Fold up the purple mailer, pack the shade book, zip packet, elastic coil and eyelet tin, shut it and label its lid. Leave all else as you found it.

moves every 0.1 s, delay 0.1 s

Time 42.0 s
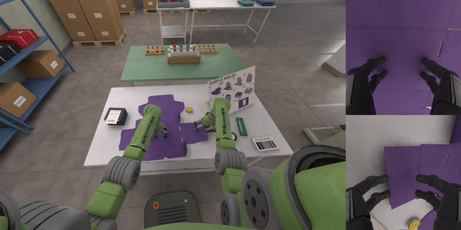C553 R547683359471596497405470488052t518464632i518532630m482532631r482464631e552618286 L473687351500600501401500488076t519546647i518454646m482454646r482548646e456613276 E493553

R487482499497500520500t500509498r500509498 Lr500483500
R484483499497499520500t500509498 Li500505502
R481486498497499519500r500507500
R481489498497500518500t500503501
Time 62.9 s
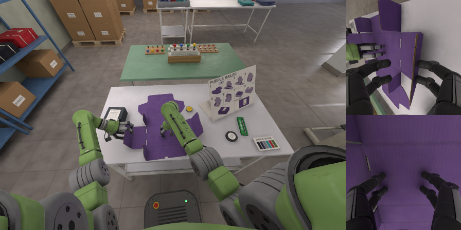C553 R495685354500600501401500486076t519454647i518546646m482546646r482455646e529617285 L433669345566574509426567491049t518534632i518468631m482468630r482533631e429616273 E493553

L508524501498500517500
L507523502498500515500t501498501
L505514501499500507500t501498500
L504502501501500498500
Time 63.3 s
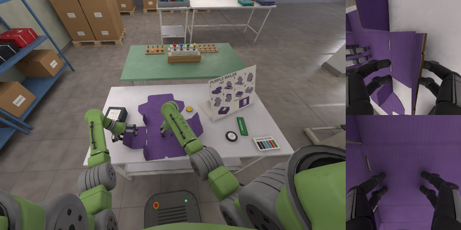C553 R495685354500600501401500486076t519454647i518546646m482546646r482454646e529617285 L435679345549587506413549489049t518533632i518468631m482468630r482532630e434620271 E493553

L505490501502500490500t500499500
Rr500507501 L508482502502500486500
L513477503501500487500r500499501
L517476503501500490500
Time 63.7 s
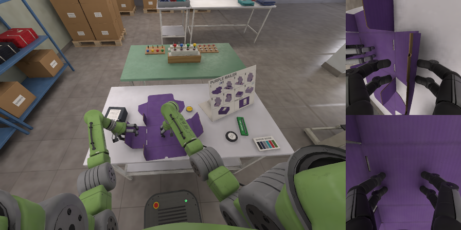C553 R495685354500600501401500487076t519454647i518546646m482546646r482454647e530617285 L438674345559580508420560490049t519534633i518468631m482468630r482532630e433618271 E493553

Rr500507501 L521478503
L525482504499500501500t499497500
L529486504498500507500r500501500
L531489505498500511500
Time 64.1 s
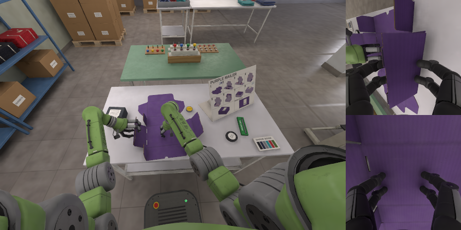C553 R495685354500600501401500487076t519454647i518546646m482546646r482454647e530617285 L445665346562578508423563491048t519532632i518468631m482468630r482531631e435616271 E493553

Ri500512501 L531493505499500513500
L527494504499500513500
L512486502499500510500
L494476500499500506500
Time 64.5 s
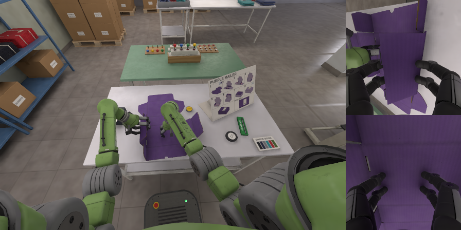C553 R495685354500600501401500487076t519454647i518546647m482546646r482454647e529617285 L458661348545589506412545489047t518531632i518468631m482468630r482532631e443613269 E493553

L482472499499500505500t501500500
L477472498499500506500t501501500e497486505
Rr500506501 L475473498498500506500e495486506
Rr500506501 L476475498498500506500
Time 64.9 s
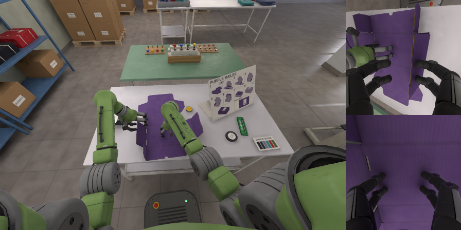C553 R495685354500600501401500487076t519454647i518546647m482546646r482455647e529617285 L451650347538592506408538489047t519531632i518468631m482468630r482532631e442609270 E493553

Ri500511500 L484485499499500504500t500500499
hold
Rr500505501 Lt500500499
hold
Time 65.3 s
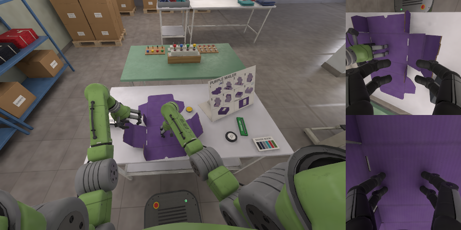C553 R495686354500600501401500487076t519454647i518547647m482546646r482455647e529617285 L444644346533594505406533488047t519532632i518468631m482468630r482532631e441605271 E493553

L502502498
R499515496 L511508482500500501500
R499517496i500510501e500504499 L521516464500500503500e513520463
L526519455499500504500
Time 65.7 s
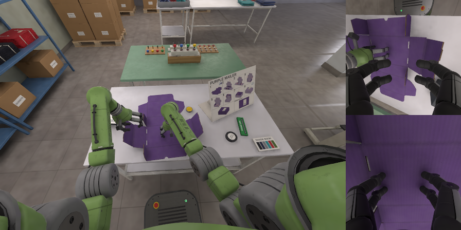C553 R495685354500600501401500487076t519454647i518546646m482546646r482454646e529617285 L449647338530595505406531488047t519532631i518468631m482468630r482532631e444609263 E493553

L527520454498501504500
L526521455497501503500
L525521456495500501500
L522521458490500499500
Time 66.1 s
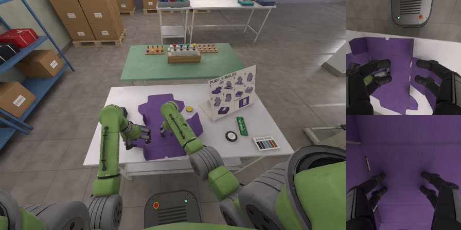C553 R495685354500600501401500487076t519454647i518546646m482546646r482454646e529616286 L459654321526597503404526488047t519532631i518468631m482468630r482532631e447613248 E493553

Ri500511501 L520522460485500497500
R500517497 L518522462481500495500
L516523466479500494500
Rr500505501 L512527480481500494500
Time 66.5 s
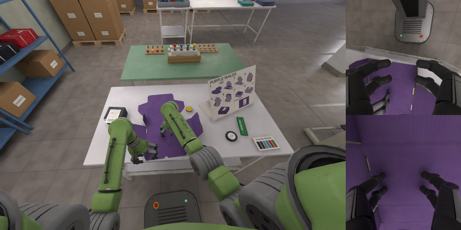C553 R495685354500600501401500487076t519454647i518546646m482546646r482454646e529616286 L468662302530594482405526482047t519532631i518468631m482468630r482532631e448612238 E493553

L506529497484500496500
L502524511489500498500
L499516519493500499500
L498504519498500499500
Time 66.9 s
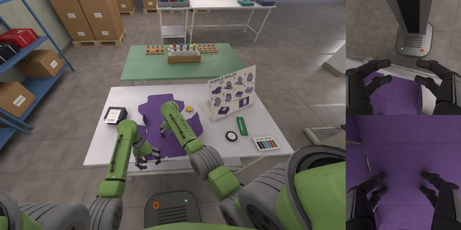C553 R495685354499600501401500487076t519454647i518546646m482546646r482454646e529616286 L471673301534587464407527476047t519532631i518468631m482468630r482532631e448612246 E493553

L497493517502500500500
L497486518505500501500
L497484521506499501500
Rm500499500 L496485525506500501500
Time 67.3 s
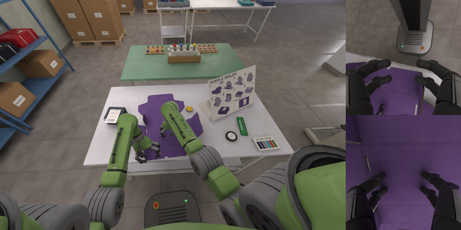C553 R495685354499600501401500487076t519454647i518546646m482546646r482454646e529616286 L470669308534588466407527477047t519532631i518468631m482468630r482532631e448611253 E493553

Rt500499500 L496488527506500501500
L496492529507500501500
Ri500510502 L496496530507500500500
L496501530507501500500
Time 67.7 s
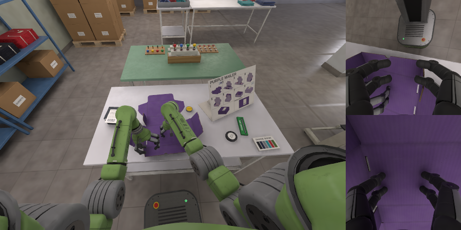C553 R495685355499600501401500487076t519454647i518546646m482546646r482454646e529616286 L468664319533591475406528478047t519532631i518468631m482468630r482531630e448610258 E493553

L496506530506501500500
Rr500505502 L496510527505501500500
L496513524505501500500
L497515520504500500500r500504503
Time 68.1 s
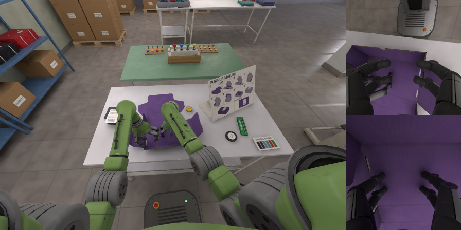C553 R494685354499600501401499487076t519454647i518546647m482546646r482454646e529616286 L467665331531594483406528482047t519532631i518468631m482468630r482529629e448612265 E493553

L498515515503500499500r500505503
Ri500510500r500504501 L499513507r500506504
hold
L500508499r500507505
